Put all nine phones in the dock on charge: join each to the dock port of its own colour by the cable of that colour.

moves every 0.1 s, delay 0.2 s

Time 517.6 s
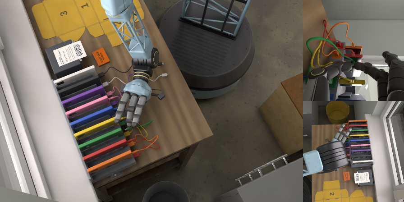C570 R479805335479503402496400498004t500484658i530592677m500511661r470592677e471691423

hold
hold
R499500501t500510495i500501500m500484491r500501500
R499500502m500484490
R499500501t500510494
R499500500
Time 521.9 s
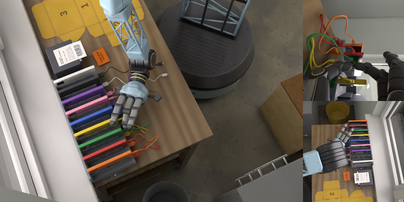C570 R476805334479504402494400497004t500484659i530594676m500511661r470594677e471690423

R493499497499499501500
hold
hold
R493500496
R492500496
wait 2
R496500498t500518487i500503499m500471479r500503498
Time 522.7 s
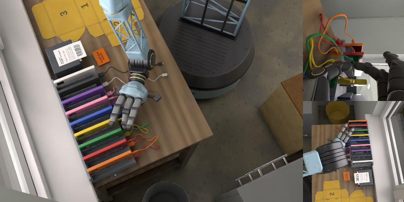C570 R476805333479505402493400497004t500484659i530594676m500511661r470594677e470690423

R499500499t500510493i500514492m500484489r500515492
R500500499499499501500t500499498i500521488m500501497r500517491
Rt500495500i500521487m500507499r500522486
Rt500495499i500518487m500508499r500517487
Rt500495500i500511491r500513489
Rm500503500
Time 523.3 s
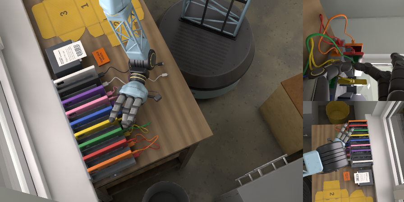C570 R476805334479504402492400497006t500483658i530614666m500512659r470611667e470690423

R499501500t500497500r500504498
Rt500497500m500499500
hold
hold
R501496503t500498501
R503488508
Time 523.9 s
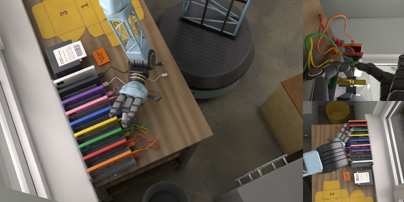C570 R476804333479504402493400497016t500479657i530624657m500518660r470625657e471690423

R509476516500499502500
R516464524501498503500
R519464530504491510500t500502500
R518474534508482520500
R513485535510475527500t500502500
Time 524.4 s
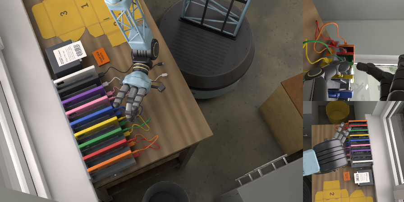C570 R481794341481505402496400496017t500477658i530625657m500518660r470624657e471681426

R511490533510473529500
R508492530509472530500
R507494528507471530500
R506495526506470529500
R506496525505469529500
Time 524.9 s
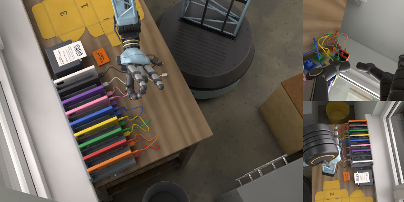C570 R488787358517521404547412490015t500479658i530625657m500518660r470624657e481659426

R505496524504469528500
R504497523503468527500
R504498522502467527500
R503499522501466526500
R504500522500466525500
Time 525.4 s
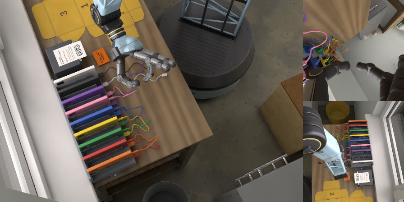C570 R491785371548543424582446521015t500479658i530625657m500518660r470624657e492646424

R503501521499465523500
R503503521499464522500
R502503521498463521500
R502504521498462520500
R501506521498462519500
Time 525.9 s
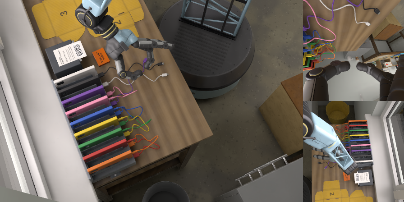C570 R493786383562566457569481570015t500479658i530625657m500518660r470624657e503639420

R501507521498462518500
R501508521498461516500
R500510522499460515500
R500512522500460513500
R500515522501459512500
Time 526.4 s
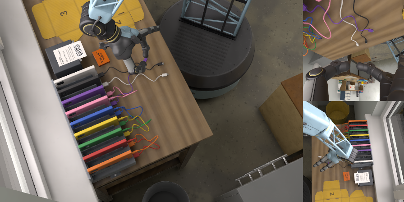C570 R494790395555583493513500599015t500479658i530625657m500518660r470624657e514635415

R499518522501459511500
R499522521502460510500
R499525519503463508500
R499528515503467507500e524518474
R498530512503471505500e530525468
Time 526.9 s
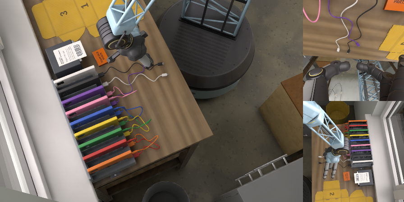C570 R493799407532592525446496584015t500479658i530625657m500518660r470624657e525635408

R498530509502480504500e527530468
R498530505e517532473
R498525503501498501500e508527480
R498518501e504520486
R499510500e503512492
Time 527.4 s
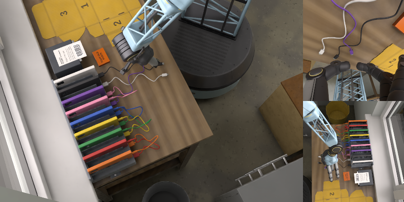C570 R491814412516592536421489560015t500479658i530625657m500518660r470624657e536648394

Re502504497
hold
hold
hold
R501503499502499499500
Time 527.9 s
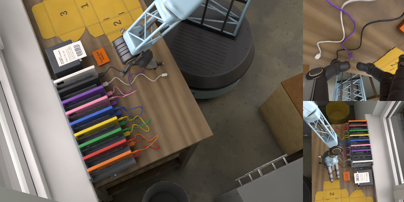C570 R491818412515592537421489560015t500479658i530625657m500518660r470624657e537653390

R501505499505498496500e508519488
R501508498509498493500e514534479
R501509498512497492500e515544476
R501510498514497491500e514550476
R501511499513497492500e512548480
R501511499508498495500e510537486
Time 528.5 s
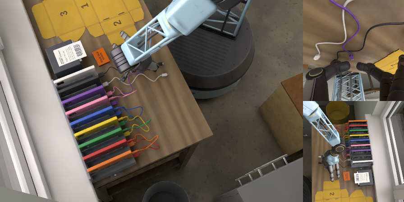C570 R492820412521586547418489557015t500479658i530625657m500518660r470624657e541665383

R501510500e510524491
R500508500e508516494
R500508500e506511496
Re503506498
R500503500
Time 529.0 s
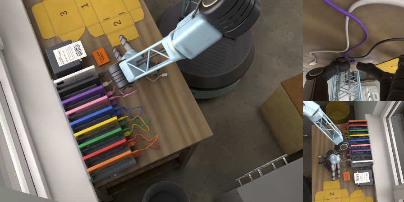C570 R492825412526577558416489553015t500479658i530625657m500518660r470624657e547682377

hold
hold
Rt500502501m500497500
Rt500503501m500495500
Rt500503501
Rt500504501m500495500
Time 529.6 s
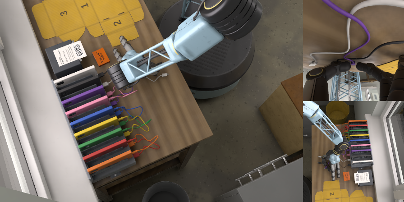C570 R492826411526578557416489553013t500481657i530625657m500517660r470624657e547683376

Rm500495500
Rt500503500m500495500
Rt500502499i500499501m500496498
Rt500508496i500495505m500486492r500495504
Rt500513492i500493506m500478485r500493506
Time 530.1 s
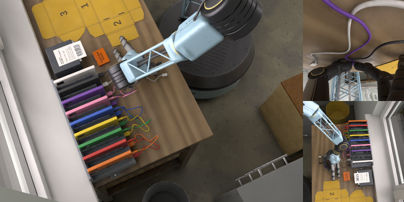C570 R492826411526578557416489553005t500484658i530625657m500512661r470624657e548683376

Rt500515491i500493506m500476483r500492506
R499503501i500489508r500492506
Ri500489508r500492506
Rt500516491i500490508r500492505
Ri500491507r500492505
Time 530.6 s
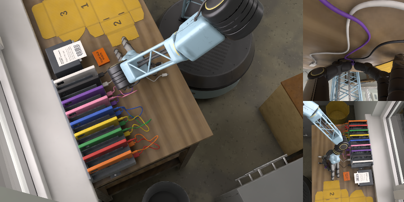C570 R492826411525578558416488552005t500484658i530619662m500511660r470615664e548683376

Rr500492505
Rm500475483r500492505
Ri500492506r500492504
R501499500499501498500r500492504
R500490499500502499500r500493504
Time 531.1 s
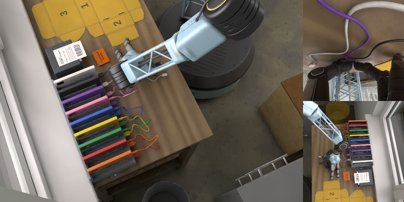C570 R492825411524578558416487552004t500484658i530616664m500511661r470603672e549683376

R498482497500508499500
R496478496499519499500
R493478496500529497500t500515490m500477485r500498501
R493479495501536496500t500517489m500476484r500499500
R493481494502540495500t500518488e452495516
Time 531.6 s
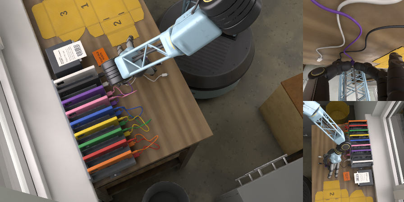C570 R491818410534578553427487567004t500483660i530608670m500510660r470595676e546679378

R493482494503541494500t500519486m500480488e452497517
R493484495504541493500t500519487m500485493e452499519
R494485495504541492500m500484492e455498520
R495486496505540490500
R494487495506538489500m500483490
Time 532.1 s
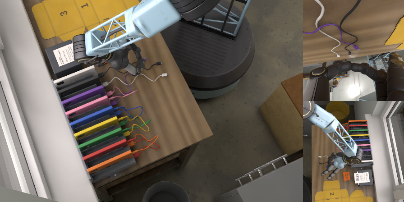C570 R488809406567571521485486598000t500485660i530608670m500503655r470594676e524675385

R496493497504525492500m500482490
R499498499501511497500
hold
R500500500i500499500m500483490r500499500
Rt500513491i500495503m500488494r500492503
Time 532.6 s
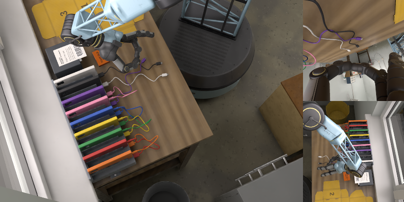C570 R487805404578563493525479595000t500485660i530608670m500503656r470594676e509675393

Rt500509493i500493504m500493497r500491503
R501500500t500505496i500492505m500499501r500491503
Rt500503497i500495503m500503503r500498501
Rt500503497i500503498m500503503r500510496
Rt500502497i500508495r500516494
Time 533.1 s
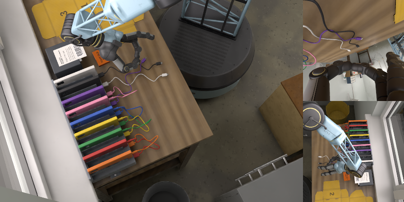C570 R487805404578563493526480595000t500485660i530601675m500503656r470585679e509675393

R500501501499498502500t500501498i500510494m500504502r500517492
R501502503498494504500t500496499i500511492m500508502r500520489
R502504504497488507500t500493500i500510493m500513502r500522486
R503505505495481511500t500493500i500514489m500511501
R504506506494474514500i500514488r500512490
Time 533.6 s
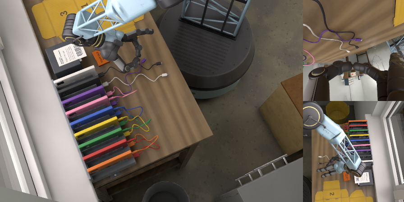C570 R487805405576565496521482596003t500484658i530611669m500511659r470608669e510674393

R505507506493469516500i500509492r500507494
R505507505493466516500
R504507505494464515500t500501500i500503497m500499500e551486486
R504507505495465513500m500499500e548490488
R504508504496467511500t500501500i500503497e545491490
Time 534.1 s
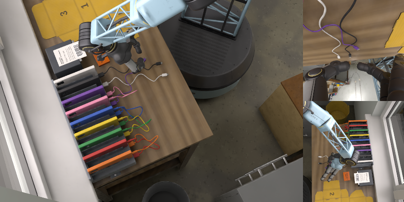C570 R489809408553582519474494597018t500478658i530620661m500520660r470625657e527667387

R503507504497471510500i500503497
R503507504498475508500i500503497
R503508503499480506500i500503497
R502508503500485505500
R501509502500491503500
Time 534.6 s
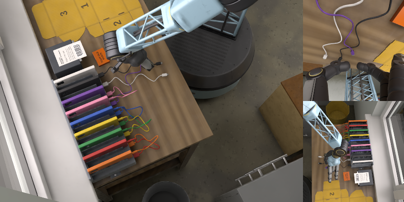C570 R490813411525591534431492572016t500479658i530617664m500519660r470625656e546663383

R501509501
R500507501i500506495
hold
hold
Ri500505496
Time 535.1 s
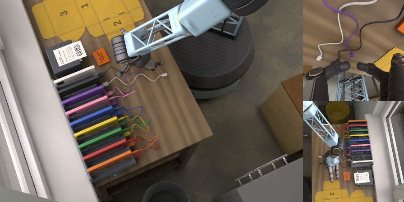C570 R490817411518592536424490564016t500479658i530616664m500519660r470625656e551664382

Ri500505496
Ri500505496
Ri500504496
hold
hold
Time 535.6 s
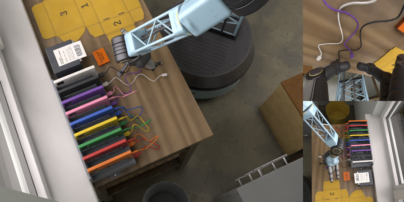C570 R490817411518592536424490564016t500479658i530622659m500519660r470625656e551664382

R500502500502499499500
R500504499504498497500
R500507498508498494500
R499508498511497492500
R499511499513497491500
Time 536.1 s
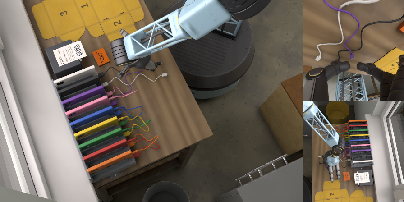C570 R490818411520590540422490562016t500479658i530624657m500519660r470625656e551667381

R500512499513497491500
R501512500509498493500
R500510500
R500506501
R499503501
